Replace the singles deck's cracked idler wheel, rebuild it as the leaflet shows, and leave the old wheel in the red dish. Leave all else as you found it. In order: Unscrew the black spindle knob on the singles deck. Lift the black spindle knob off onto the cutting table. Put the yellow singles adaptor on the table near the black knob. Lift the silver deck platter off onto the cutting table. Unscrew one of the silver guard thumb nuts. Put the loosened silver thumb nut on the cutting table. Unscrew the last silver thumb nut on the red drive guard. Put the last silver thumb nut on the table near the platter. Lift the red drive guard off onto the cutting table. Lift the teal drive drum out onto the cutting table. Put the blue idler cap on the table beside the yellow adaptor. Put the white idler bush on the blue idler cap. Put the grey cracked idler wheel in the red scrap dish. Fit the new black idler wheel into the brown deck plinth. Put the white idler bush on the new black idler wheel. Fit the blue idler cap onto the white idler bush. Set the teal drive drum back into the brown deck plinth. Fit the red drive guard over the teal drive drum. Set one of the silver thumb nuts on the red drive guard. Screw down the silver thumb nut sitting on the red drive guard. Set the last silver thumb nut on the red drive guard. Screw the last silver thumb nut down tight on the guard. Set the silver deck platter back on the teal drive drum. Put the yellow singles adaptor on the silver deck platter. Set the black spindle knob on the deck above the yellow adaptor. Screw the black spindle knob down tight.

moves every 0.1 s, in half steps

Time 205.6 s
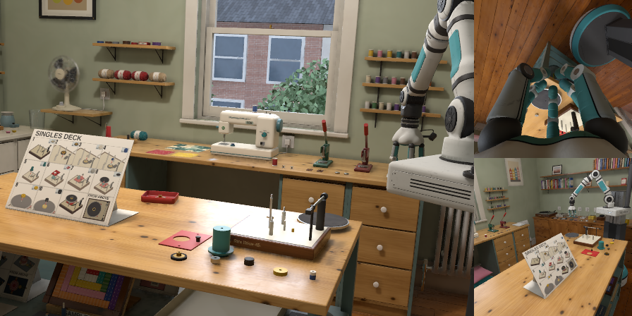C510 R653586704500600500438500421024t500480647i518494646m512516647r489516647l481494646e655454632

B492528487
B493523489
B495518492
B497512495
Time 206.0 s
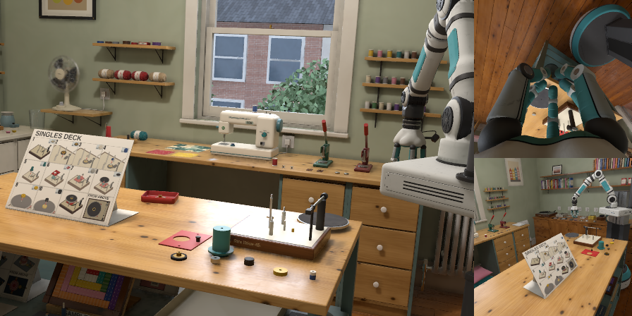C510 R652586696500600500436500423024t500480647i518494646m512516647r489516647l481494646e651454623

B498506497
hold
hold
hold
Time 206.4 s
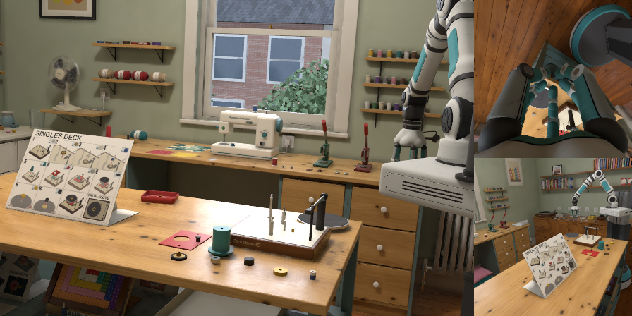C510 R652586696500600500436500423024t500480647i518494646m512516647r489516647l481494646e651454621

hold
hold
R482488488
R459480475
R432480462
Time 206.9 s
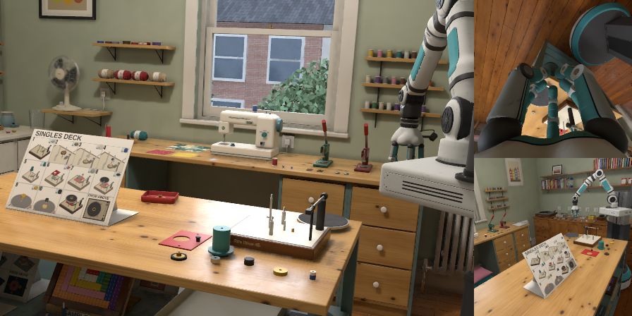C510 R648585693500600500436500423024t500480647i518494646m512516647r489516647l481494646e649452619

R412488451
R403494447
R401498446
R403502447
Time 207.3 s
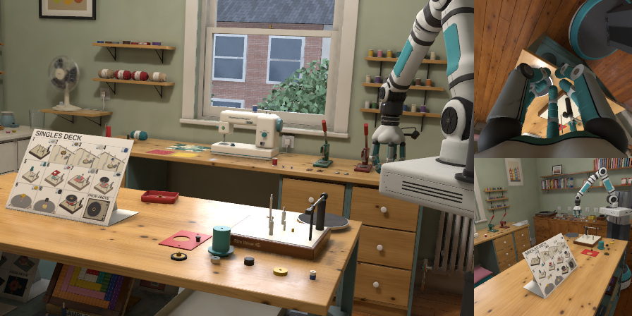C510 R628583683501600500436501423024t500480647i518494646m512516647r489516647l481494646e643449611

R403504447
R403506447
R404506446
R403508447
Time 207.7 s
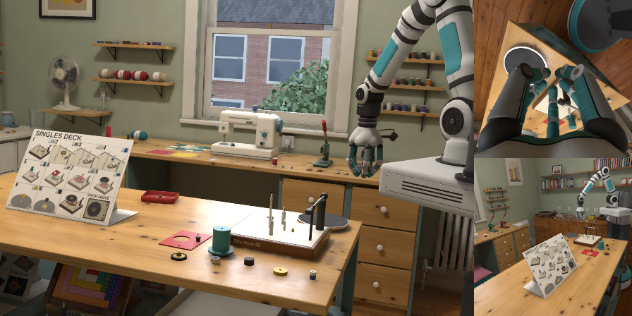C510 R607585671501600500436501423024t500480647i518494646m512516647r489516647l481494646e636448607

R403508447
R405508448
R405508448
R405510448
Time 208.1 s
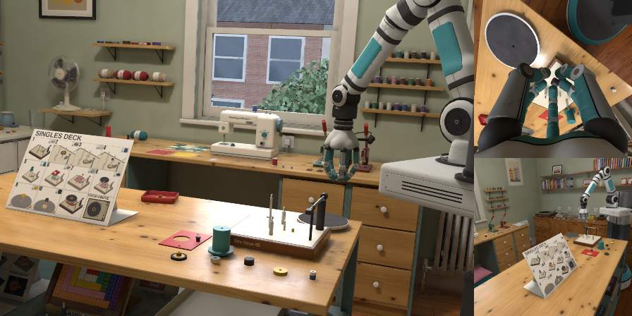C510 R586587660501600500436501423024t500480647i518494646m512516647r489516647l481494646e628449605

R403512447
R405512448
R404512450
R404512450
